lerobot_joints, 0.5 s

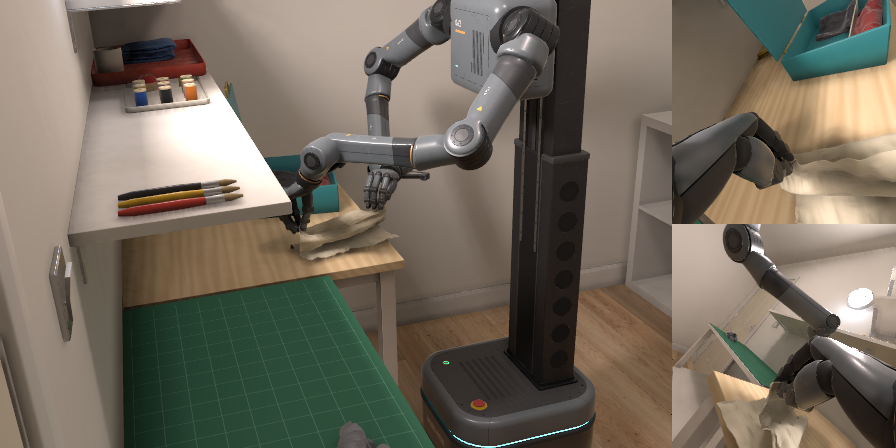R joints 35 54 -97 96 -106 -45 158, 384 -4 862, 46 58 -67, 43 52 74, 0, tips 15 46 121, 24 55 124, 6 54 123, -13 50 121. L joints 37 24 -48 80 47 -56 -7, 605 32 856, -6 6 -100, -61 78 9, 0, tips 16 -43 122, 24 -55 125, 6 -54 123, -13 -49 121. Torso joints 756. Base. Camera 957 1779 1581, -23 -90 -38, -96 27 -6
{"right_j1.pos": 35.2, "right_j2.pos": 54.0, "right_j3.pos": -96.6, "right_j4.pos": 95.8, "right_j5.pos": -105.6, "right_j6.pos": -44.9, "right_j7.pos": 158.2, "right_grip.pos": 0, "right_thumb_x.pos": 15.2, "right_thumb_y.pos": 46.1, "right_thumb_z.pos": 121.0, "right_index_x.pos": 24.2, "right_index_y.pos": 54.5, "right_index_z.pos": 124.4, "right_middle_x.pos": 5.6, "right_middle_y.pos": 53.5, "right_middle_z.pos": 122.9, "right_ring_x.pos": -12.8, "right_ring_y.pos": 49.9, "right_ring_z.pos": 120.9, "left_j1.pos": 36.6, "left_j2.pos": 24.2, "left_j3.pos": -47.6, "left_j4.pos": 79.7, "left_j5.pos": 47.0, "left_j6.pos": -56.2, "left_j7.pos": -6.9, "left_grip.pos": 0, "left_thumb_x.pos": 16.2, "left_thumb_y.pos": -42.8, "left_thumb_z.pos": 122.1, "left_index_x.pos": 24.2, "left_index_y.pos": -54.7, "left_index_z.pos": 124.8, "left_middle_x.pos": 5.6, "left_middle_y.pos": -53.6, "left_middle_z.pos": 123.5, "left_ring_x.pos": -12.7, "left_ring_y.pos": -48.6, "left_ring_z.pos": 121.3, "t1.pos": 756.3, "forward.pos": 0.0, "left.pos": 0.0, "turn_left.pos": 0.0}

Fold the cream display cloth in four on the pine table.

{"right_j1.pos": 35.8, "right_j2.pos": 54.4, "right_j3.pos": -96.9, "right_j4.pos": 96.1, "right_j5.pos": -106.0, "right_j6.pos": -44.4, "right_j7.pos": 158.8, "right_grip.pos": 0, "right_thumb_x.pos": 19.4, "right_thumb_y.pos": 63.3, "right_thumb_z.pos": 112.9, "right_index_x.pos": 23.2, "right_index_y.pos": 40.3, "right_index_z.pos": 118.3, "right_middle_x.pos": 5.6, "right_middle_y.pos": 49.8, "right_middle_z.pos": 120.9, "right_ring_x.pos": -12.9, "right_ring_y.pos": 49.8, "right_ring_z.pos": 121.0, "left_j1.pos": 36.6, "left_j2.pos": 24.2, "left_j3.pos": -47.6, "left_j4.pos": 79.8, "left_j5.pos": 47.0, "left_j6.pos": -56.4, "left_j7.pos": -6.7, "left_grip.pos": 0, "left_thumb_x.pos": 20.2, "left_thumb_y.pos": -63.3, "left_thumb_z.pos": 112.9, "left_index_x.pos": 23.2, "left_index_y.pos": -38.6, "left_index_z.pos": 117.8, "left_middle_x.pos": 5.6, "left_middle_y.pos": -48.1, "left_middle_z.pos": 120.9, "left_ring_x.pos": -12.8, "left_ring_y.pos": -48.5, "left_ring_z.pos": 121.3, "t1.pos": 756.3, "forward.pos": 0.0, "left.pos": 0.0, "turn_left.pos": 0.0}
